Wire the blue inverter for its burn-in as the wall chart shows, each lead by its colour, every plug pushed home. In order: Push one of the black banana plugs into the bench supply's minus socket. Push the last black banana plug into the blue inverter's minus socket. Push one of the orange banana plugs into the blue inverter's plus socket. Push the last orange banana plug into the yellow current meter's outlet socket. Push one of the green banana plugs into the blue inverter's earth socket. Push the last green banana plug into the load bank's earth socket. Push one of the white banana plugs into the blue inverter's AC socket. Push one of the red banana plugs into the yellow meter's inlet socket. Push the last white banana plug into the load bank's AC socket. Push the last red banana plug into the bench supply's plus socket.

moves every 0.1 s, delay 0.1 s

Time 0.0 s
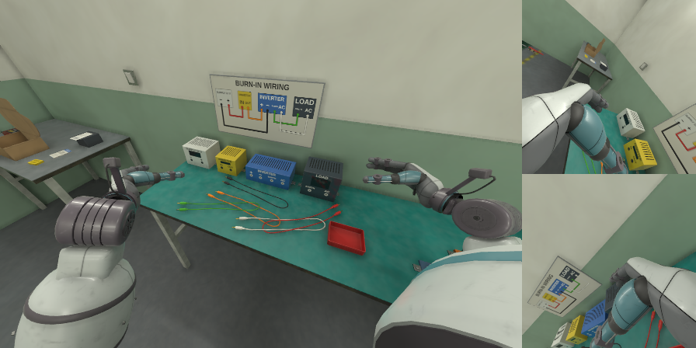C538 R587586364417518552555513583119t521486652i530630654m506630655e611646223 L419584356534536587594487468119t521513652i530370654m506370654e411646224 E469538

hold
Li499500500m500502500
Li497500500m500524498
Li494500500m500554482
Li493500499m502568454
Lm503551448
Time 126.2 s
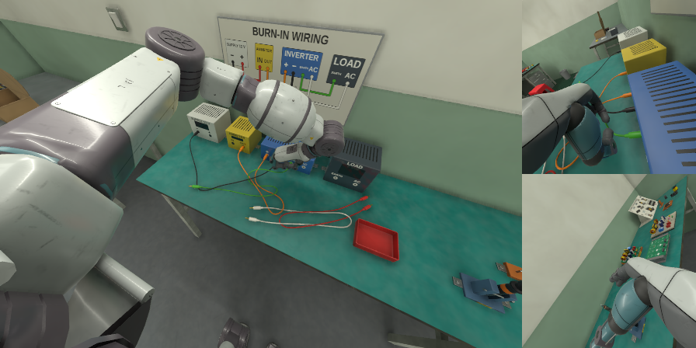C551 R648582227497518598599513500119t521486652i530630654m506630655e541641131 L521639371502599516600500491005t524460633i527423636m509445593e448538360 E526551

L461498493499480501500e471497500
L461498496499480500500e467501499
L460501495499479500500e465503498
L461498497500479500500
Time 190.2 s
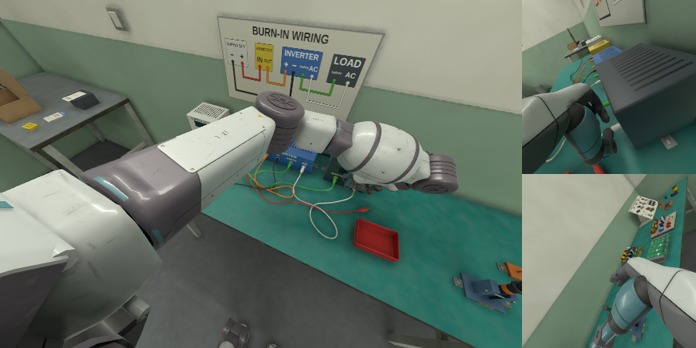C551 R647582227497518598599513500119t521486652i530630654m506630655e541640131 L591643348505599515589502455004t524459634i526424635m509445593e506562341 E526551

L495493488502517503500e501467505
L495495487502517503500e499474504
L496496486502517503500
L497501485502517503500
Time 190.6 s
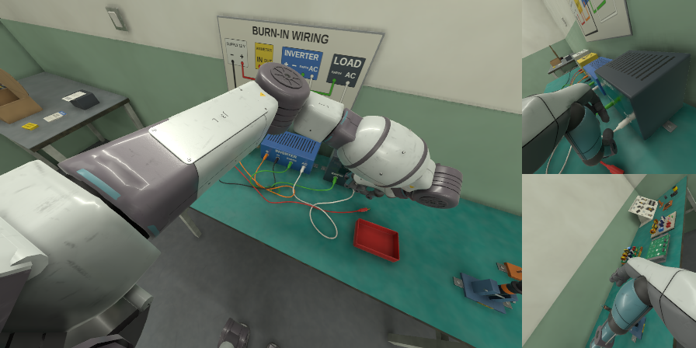C551 R647581227497518598599513500119t521486652i530630654m506630655e541640131 L590640343506598517576507435006t524460634i526423635m509445593e506549343 E526551

L499502486502518502500
L500505486502518502500
L500505486503517502500
L501506486503517502500
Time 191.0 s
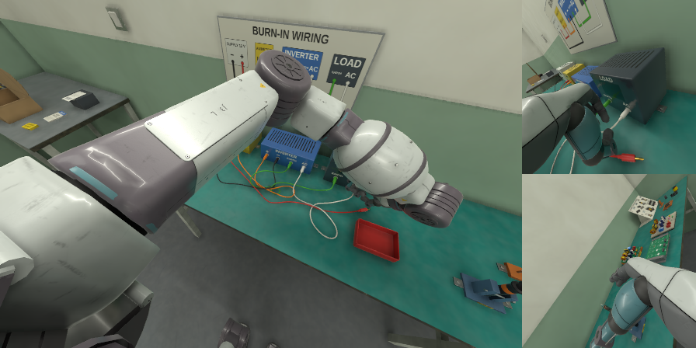C551 R647582227497518598599513500119t521486652i530630654m506630655e541640131 L589641338507598519556512418006t524460634i526423635m509445593e506545343 E526551

L501507487503517501500e498501501
L502507488503515501500e496504502
L501506491502512500500
L501505492502509500500
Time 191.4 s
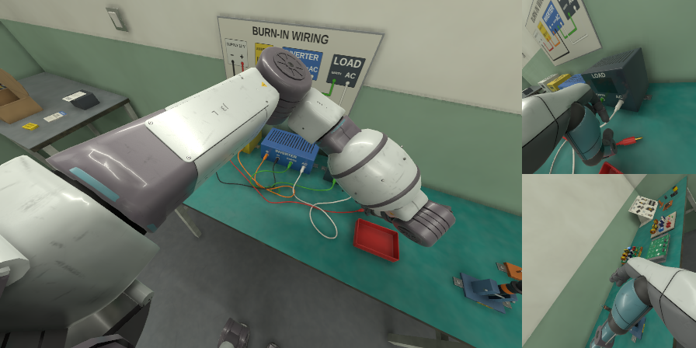C551 R647582227497518598599513500119t521486652i530630654m506630655e541641131 L590643332509597522535517408006t524460634i526423635m509445593e506544343 E526551

L501505493501506500500
L501504495501504500500e500505500
L501502497500501500500e497510501
Le497508501
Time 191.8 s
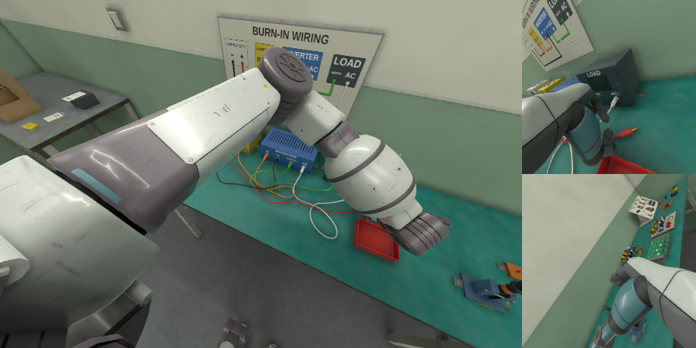C551 R647582227498518598599513500119t521486652i530630654m506630655e541640131 L590645330511597523525519405006t524460634i526423635m509445593e507545343 E526551

hold
hold
hold
hold
L504502501e500507500
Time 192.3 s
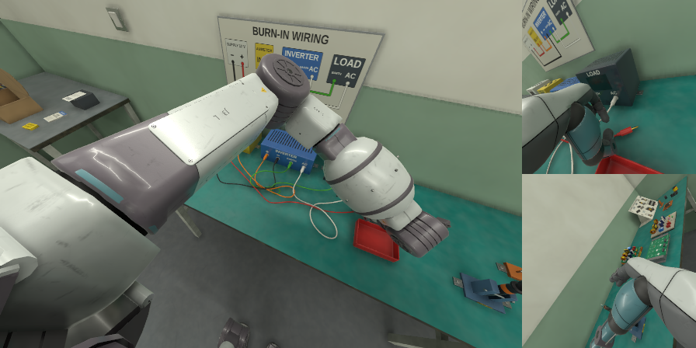C551 R647582227498518598599513500119t521486652i530630654m506630655e541641131 L590646329511597522525519405006t524460634i526423635m509445593e506547343 E526551

L509505503e500515499
L512510504500499500500e500523497
L512512505500498499500e503522495
L509516503e500526496
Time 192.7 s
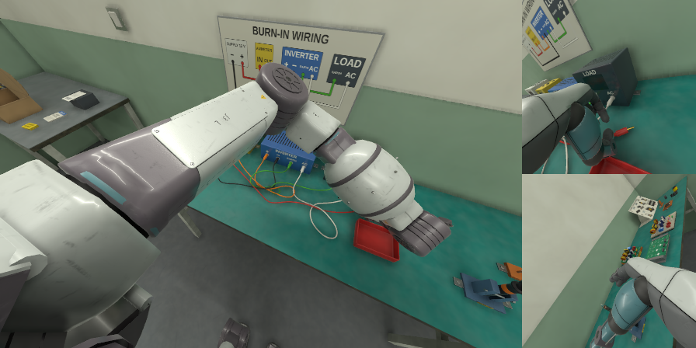C551 R647582227498518598599513500119t521486652i530630654m506630655e541640131 L593647330511597522526519405006t524460634i526423635m509445593e506552343 E526551

L506517501501499499500e497529496
L503515501e497523497
L501513500
L500510499
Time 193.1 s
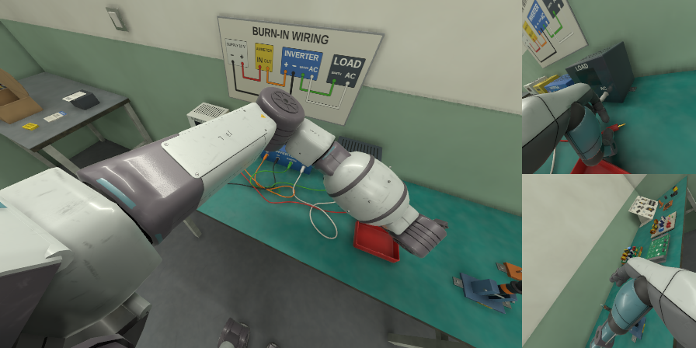C551 R647582227497518598599513500119t521486652i530630654m506630655e541641131 L596654331511597523528519406006t524460633i526423635m509445593e506563341 E526551

L500505499t500501500
L500503500t500501500
hold
Lt500502501
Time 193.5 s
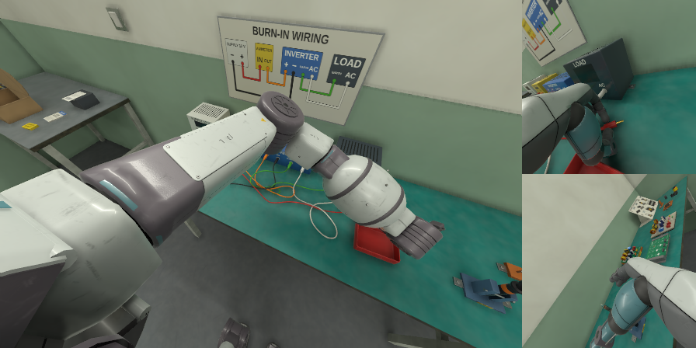C551 R647582227498518598599513500119t521486652i530630654m506630655e542640131 L596656331511597523528519406005t524459633i526423635m509445593e506564341 E526551

hold
Lt500500501i500502500
Lt500496501i501505500
hold
Li501505500
Lt500497500i499500500
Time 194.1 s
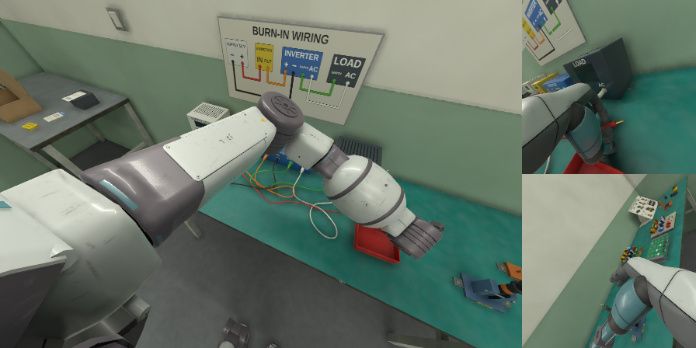C551 R647582227498518598599513500119t521486652i530630654m506630655e541640131 L596656331512597523528519406000t524456633i527427635m509445593e506564341 E526551

Lt500501500
Lt500499499i500503498m500500499
Li501505498m500500498
Lm500500497
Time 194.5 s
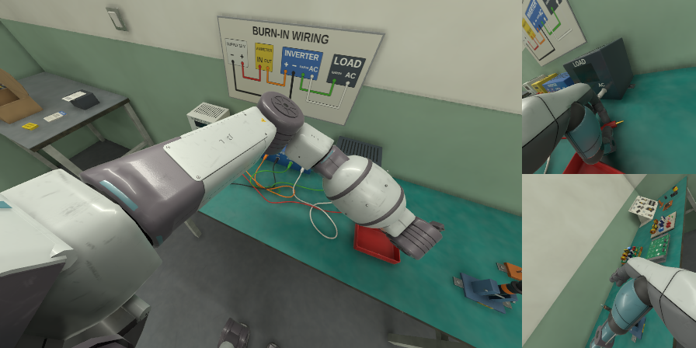C551 R647582227498518598599513500119t521486652i530630654m506630655e541640131 L596656331512597523528519406000t524456632i527428635m509445593e506564341 E526551

Lt500498500
L500500500t500497499m500500498
L500496500t500496499i501505498m500500498
L499490501m500500498
L496480503500499500500t500495498i501506497m500500498
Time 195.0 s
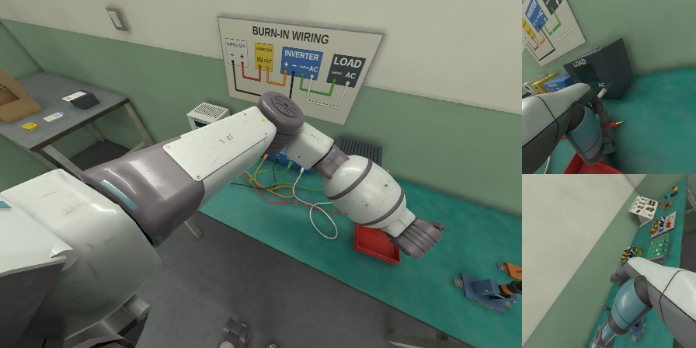C551 R647582227498518598599513500119t521486652i530630654m506630655e541640131 L596656331511597523528519406000t524456633i527428635m509445589e506564341 E526551

L490473504499497500500t501494498i501507497m500500497
L480468510499495500500m500500496
L468468516499493500500t500493497i501508496m500500496
L455475522498492499500t500492497m500500497
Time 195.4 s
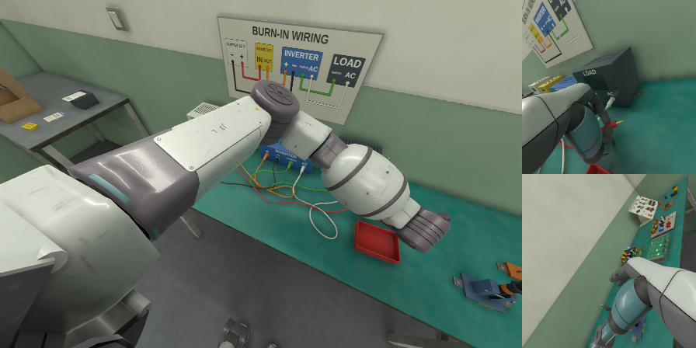C551 R647582227497518598599513500119t521486652i530630654m506630655e541640131 L592646333511597523531518407000t525456633i527429635m509445586e501558345 E526551

L445486526498491499500t500491496i502509495e456475523
L439494529498491500500e452477521
L439497529498491500500t500490496i502510495e445493519
L438501529498490500500m500500501e439503517
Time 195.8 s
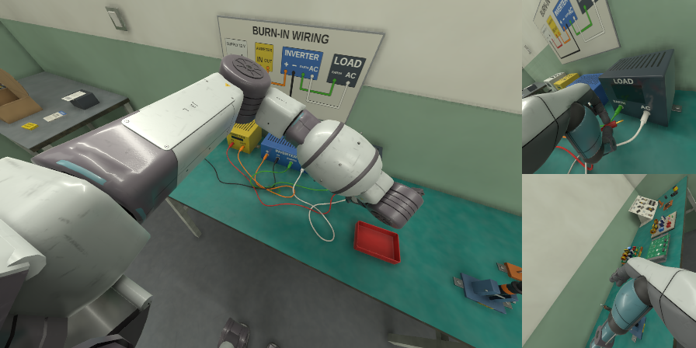C551 R647581227497518598599513500119t521486652i530630654m506630655e541640131 L571638343510597522543516411000t525455633i527429636m509445583e484549353 E526551

L438502529498490500500t501490495i502511494
L439499530499491500500t501489494i502512493
L439500529498491500500
L439500528498490499500t500490495i502511494m500500497
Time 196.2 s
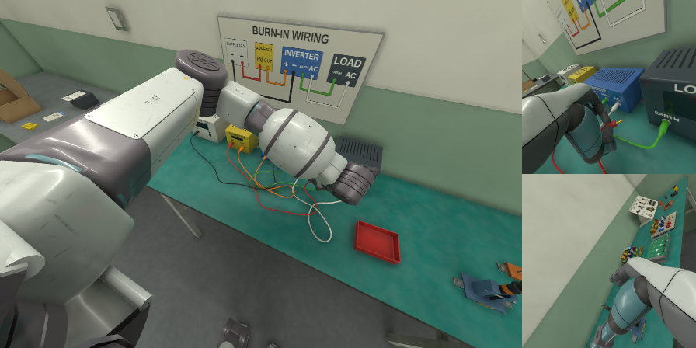C551 R647581227497518598599513500119t521486652i530630654m506630655e541640131 L545638355508597521554513417000t525455633i527429636m509445584e458548359 E526551

L439500528499490499500
L439501529499491499500m500500496
L439500529499491500500m500499497
L439500529499491500500
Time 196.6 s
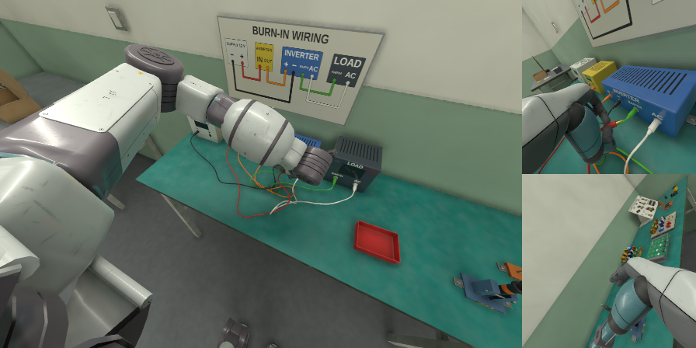C551 R647581227497518598599513500119t521486652i530630654m506630655e541640131 L519638366508598520565510425000t525455633i527429636m509445581e431546359 E526551

L439500528499491499500e442492487
L439500529499491499500e443491484
L439500529499491499500e444494481
L439500528499491499500e447495479
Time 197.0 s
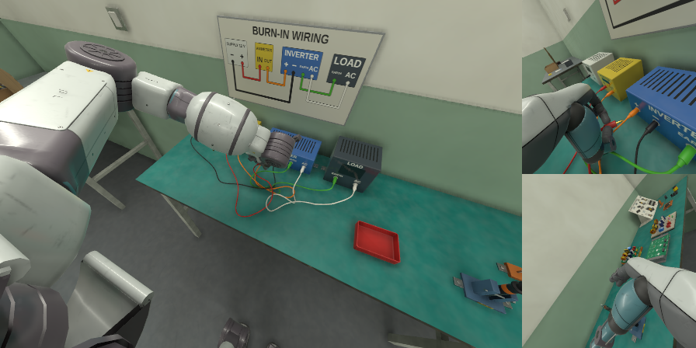C551 R647582227497518598599513500119t521486652i530630654m506630655e541641131 L493638378507598519575508434000t525455633i527429636m509444579e407544354 E526551

L439500528499490499500e450495478
L440499529499490498500e453495476
L440500529499491499500e455496475
L439499529500491499500e458497474
